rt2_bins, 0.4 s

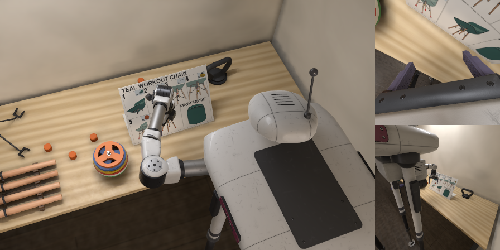R 604 214 902, 0 1 -100, 73 -69 -1, 102. Base. Camera -317 470 2395, 50 -20 -84, -33 -94 2

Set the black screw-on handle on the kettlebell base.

0 137 54 131 128 128 159 18 128 128 128
